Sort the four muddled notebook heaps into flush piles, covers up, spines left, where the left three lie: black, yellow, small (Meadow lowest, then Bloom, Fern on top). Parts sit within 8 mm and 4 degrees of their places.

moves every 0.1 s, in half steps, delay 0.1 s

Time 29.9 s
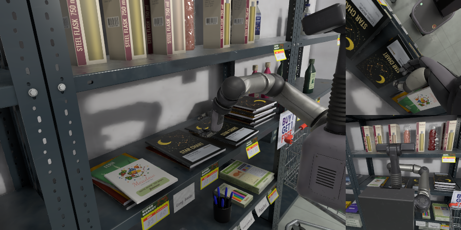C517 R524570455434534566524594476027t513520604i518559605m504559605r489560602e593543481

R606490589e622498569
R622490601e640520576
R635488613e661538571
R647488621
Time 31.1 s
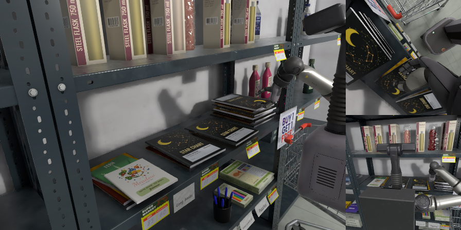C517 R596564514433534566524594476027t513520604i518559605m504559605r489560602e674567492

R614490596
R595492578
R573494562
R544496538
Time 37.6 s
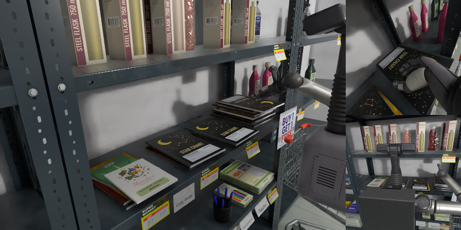C517 R595568534415543529544531584027t513520604i518560605m504559605r490559602e685578484

R525500434449600549500
R522500440451602552500
R518500445454602555500
R514502450457602559500
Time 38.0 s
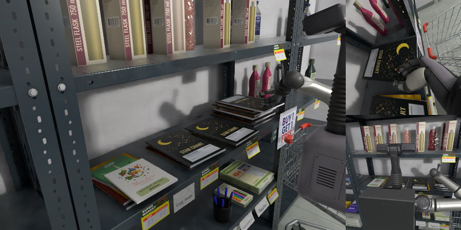C517 R600568524430534563565565538027t513520604i518560605m504559605r490559602e679572489

R511504455460602562500
R508506460465604566500
R506510466471602566500
R505514474478588558500
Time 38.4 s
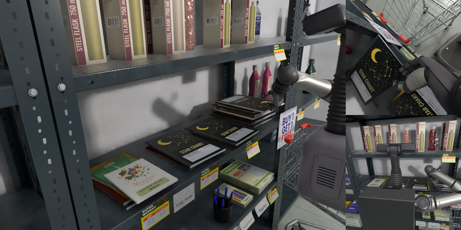C517 R603568517464532588543589485027t513520604i518560605m504559605r490559602e671564493

R503520482483568545500
R500530489481540527500
R500542496474520512500
R499548502470506501500
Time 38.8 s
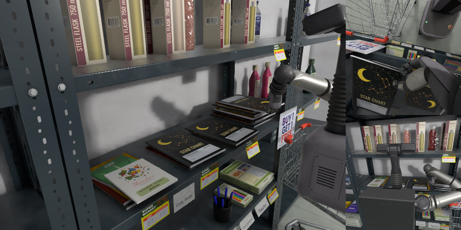C517 R605572514495537593504593463027t513520604i518560605m504559605r490559602e669562494

R499548504470500500500
R499534502479500499500
hold
R499504497496500499500
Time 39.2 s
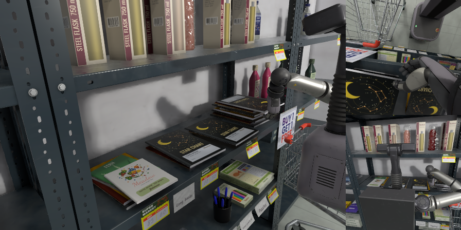C517 R605580514497551586502586449027t513520604i518560605m504559605r490559602e670565494

hold
hold
B499501500
B495507500
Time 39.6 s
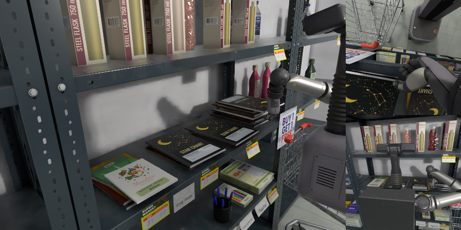C517 R605581514497553585502585447027t513520604i518560605m504559605r490559602e670565494

B487518500
B478530500
B471540500
B467546500
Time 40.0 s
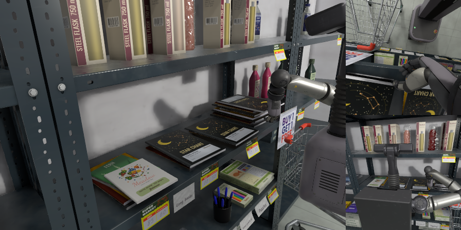C517 R604582509497553584502584447027t513520604i518560605m504559605r490559602e669565486

B466548499
B467546499
B472539500
B479529500
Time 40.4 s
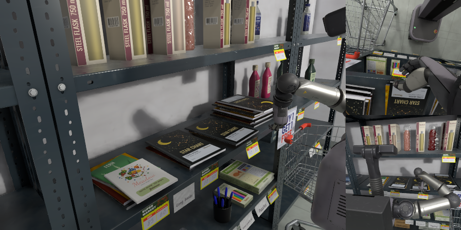C517 R600581482497553585502585447027t513520604i518560605m504559605r490559602e665565462

B488516500
hold
hold
hold
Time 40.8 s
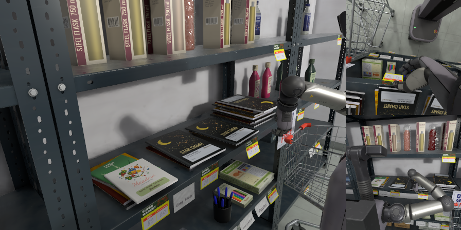C517 R598581471497553585502585447027t513520604i518560605m504559605r490559602e664565452

hold
hold
hold
hold
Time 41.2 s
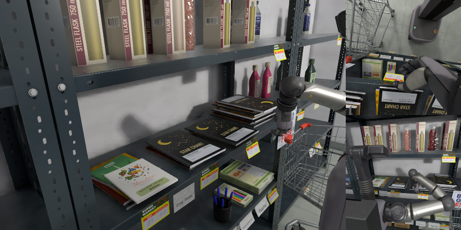C517 R599581472497553585502585447027t513520604i518560605m504559605r490559602e664565452

R502500524
R506498551
R510500583
R513500601
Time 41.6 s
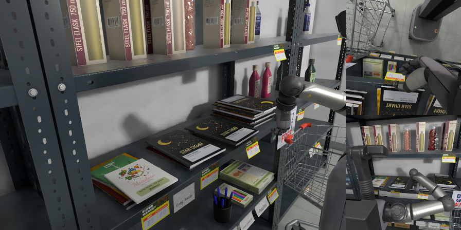C517 R599581476497553585502585447027t513520604i518560605m504559605r490559602e664565452

R515500614
R517498620
R515498619
R515498613
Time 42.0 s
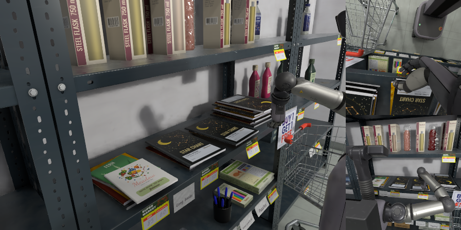C517 R602581494497554584502584447027t513520604i518560605m504559605r490559602e664566452

R511498596
R511498574
R505498544
hold
